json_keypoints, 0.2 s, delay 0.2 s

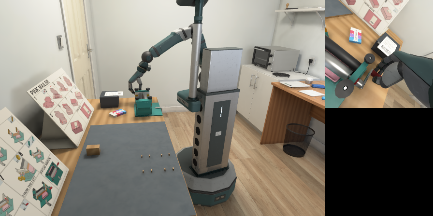R 72 519 74, -12 -16 -98, 20 96 -18, 12, tips 13 34 123, 23 61 125, 6 61 124. Base. Camera -1218 850 527, 85 -34 -39, -36 -93 1
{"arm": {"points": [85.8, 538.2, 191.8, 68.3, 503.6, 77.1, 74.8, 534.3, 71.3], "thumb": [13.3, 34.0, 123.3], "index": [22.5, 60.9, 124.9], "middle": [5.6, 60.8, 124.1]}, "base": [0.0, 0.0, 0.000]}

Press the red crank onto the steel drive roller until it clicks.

{"arm": {"points": [92.0, 536.0, 191.9, 75.1, 507.4, 76.2, 79.5, 526.5, 72.5], "thumb": [19.9, 55.9, 114.8], "index": [21.7, 51.0, 121.8], "middle": [5.9, 50.3, 119.1]}, "base": [-0.2, 0.0, 0.001]}
